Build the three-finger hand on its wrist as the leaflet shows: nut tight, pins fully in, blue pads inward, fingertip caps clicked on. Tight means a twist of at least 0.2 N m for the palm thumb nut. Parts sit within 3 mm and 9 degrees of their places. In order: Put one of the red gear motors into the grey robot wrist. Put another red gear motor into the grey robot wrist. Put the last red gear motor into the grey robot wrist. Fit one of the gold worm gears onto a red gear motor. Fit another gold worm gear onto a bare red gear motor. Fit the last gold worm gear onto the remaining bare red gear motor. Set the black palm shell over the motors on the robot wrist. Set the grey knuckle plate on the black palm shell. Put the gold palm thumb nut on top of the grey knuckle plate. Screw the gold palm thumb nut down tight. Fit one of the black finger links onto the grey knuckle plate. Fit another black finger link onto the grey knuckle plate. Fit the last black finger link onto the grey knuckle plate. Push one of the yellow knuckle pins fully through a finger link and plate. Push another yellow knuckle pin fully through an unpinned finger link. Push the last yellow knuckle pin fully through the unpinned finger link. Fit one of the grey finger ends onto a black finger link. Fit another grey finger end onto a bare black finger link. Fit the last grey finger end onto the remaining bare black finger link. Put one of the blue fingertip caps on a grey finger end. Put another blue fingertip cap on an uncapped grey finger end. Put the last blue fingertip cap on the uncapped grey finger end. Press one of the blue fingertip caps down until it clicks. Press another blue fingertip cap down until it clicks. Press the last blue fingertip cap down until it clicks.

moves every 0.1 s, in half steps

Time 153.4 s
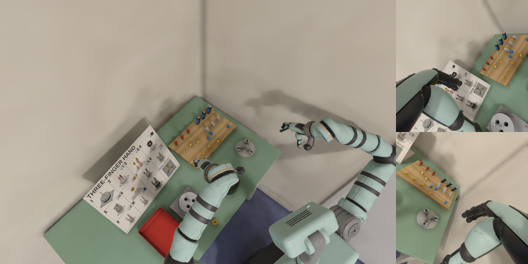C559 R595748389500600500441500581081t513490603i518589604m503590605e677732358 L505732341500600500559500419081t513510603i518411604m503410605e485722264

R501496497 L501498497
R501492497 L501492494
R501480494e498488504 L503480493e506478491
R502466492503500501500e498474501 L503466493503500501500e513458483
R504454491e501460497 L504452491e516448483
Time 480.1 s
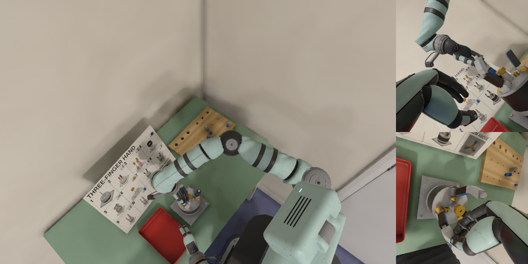C559 R484779329541572445514555582003t513532603i519546603m505549605e528707359 L484790302464572560538570439024t513479604i518442605m504442605e471757199

R506486510t500500499i501505502m500501500
R509482522498496501500t499491501i501510502m500507500
R513482536498492501500t499488502i501510502m500509501
R519484549500482500500t499489502
R520488558500474500500t500494501
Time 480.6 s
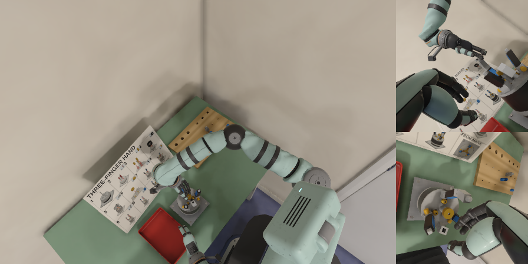C559 R486776337545572447508555583023t513522604i520557606m505558605e531704364 L484790302464572560538570439024t513479604i518442605m504442605e471757199

R521492564500468500500t500498500m500501500
R522494569500466500500i500501500
R521496567500464500500
R521498564500464500500
R522500562500464500500
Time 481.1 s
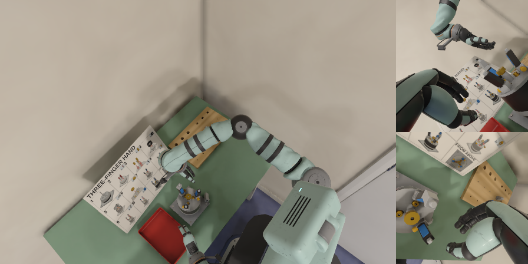C559 R492775356559572464481556581026t513520604i520559606m505559605e538705375 L484790302464572560538570439024t513479604i518442605m504442605e471757199

R522500562500464500500
R521502560500464500500
R520502558500464500500
R519502557500464500500e528524534
R520504556500464500500
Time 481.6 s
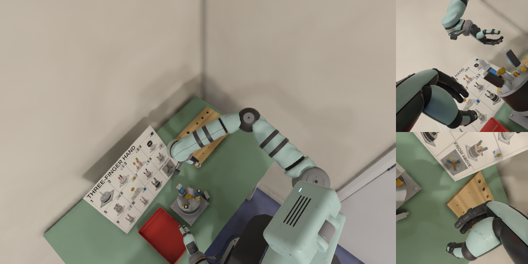C559 R497776373568572486454556569026t513520604i520559606m505559605e546708385 L484790302464572560538570439024t513479604i518442605m504442605e471757199

R522506555501464497500
R519504554501464497500
R518504552500464500500
R520504551500464500500
R521506553500464500500
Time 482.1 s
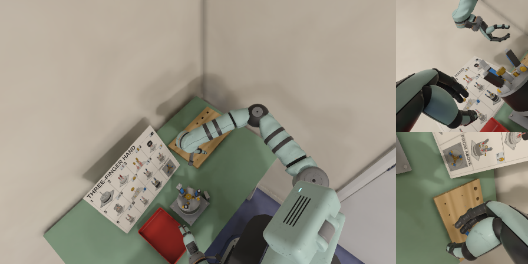C559 R502778389569571511434557549026t513520604i520559606m505559605e556713393 L484790302464572560538570439024t513479604i518442605m504442605e471757199

R521506553500464500500
R521506553500464500500
R521508553500464500500
R521508553500464500500
R521508553500464500500
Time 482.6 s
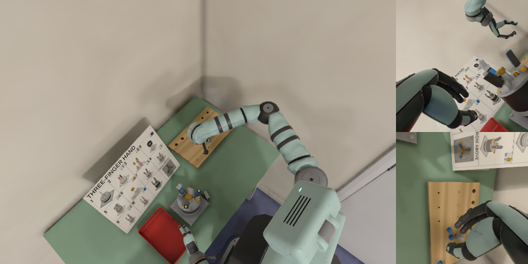C559 R507781405562571534421557523026t513520604i520559606m505559605e568719400 L484790302464572560538570439024t513479604i518442605m504442605e471757199

R521508553502464499500
R521508553502464499500
R521510553500464500500
R521512553500464500500
R522512555500464500500
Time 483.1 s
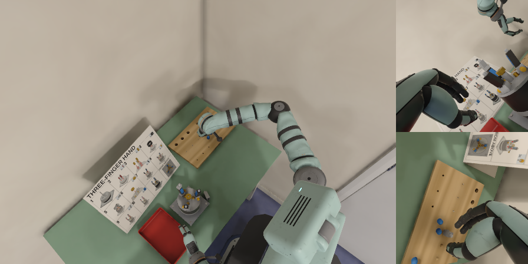C559 R512785421547571553419558495026t513520604i520559606m505559605e581723403 L484790302464572560538570439024t513479604i518442605m504442605e471757199

R522512555500464500500
R522514555502464499500
R523514556502464499500
R523516556500464500500
R523518559500462500500
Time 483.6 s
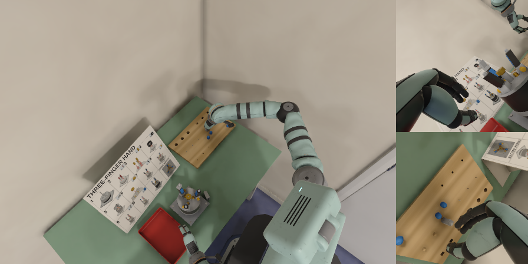C559 R517789437527571566426558467026t513520604i520559606m505559605e591726405 L484790302464572560538570439024t513479604i518442605m504442605e471757199

R524522561502462499500
R524526561502464499500
R524530561503464501500
R524534561503464501500
R522540555502470499500
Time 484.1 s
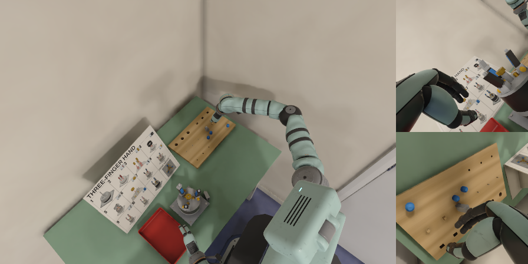C559 R522798455503570571441559444026t513520604i520559606m505559605e594733405 L484790302464572560538570439024t513479604i518442605m504442605e471757199

R519546545502478499500
R512544530501488502500
R506538513
R502526503502498499500
R501516497
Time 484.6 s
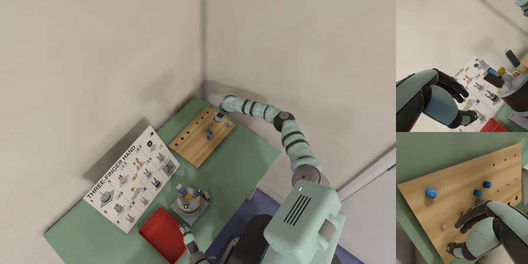C559 R525810463495570571448559438026t513520604i520559606m505559605e590742403 L484790302464572560538570439024t513479604i518442605m504442605e471757199

R500508496
R501502497
hold
R501496497
hold
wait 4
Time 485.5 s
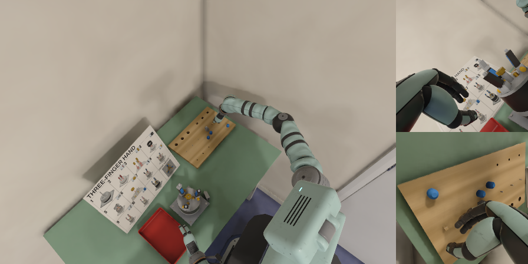C559 R525812463495570571448559438026t513520604i520559606m505559605e589743403 L484790302464572560538570439024t513479604i518442605m504442605e471757199

R500494496
hold
hold
hold
R501496497500502500500t500498500i500502500m500502500
R502494499498506501500
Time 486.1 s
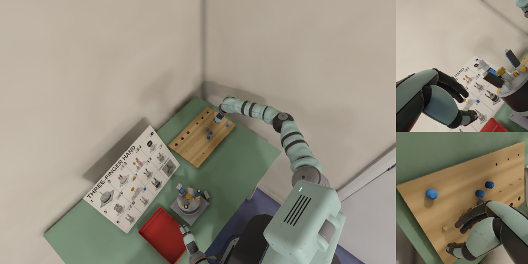C559 R525811463496570571447559439027t513519604i520560606m505560605e589742403 L484790302464572560538570439024t513479604i518442605m504442605e471757199

R502494499496510500500t500498500
R502494499494514499500
R502494499493518500500
R502492499489524502500
R502492499487528501500
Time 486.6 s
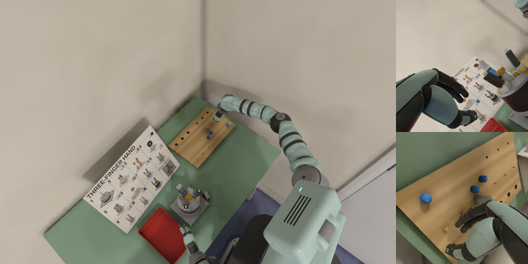C559 R525811463508576565436554445030t513518604i520561606m505561605e586742403 L484790302464572560538570439024t513479604i518442605m504442605e471757199

R500492500487532501500
R503492501488532503500
R502492499489532505500
R503492501489534505500
R503492501487532506500
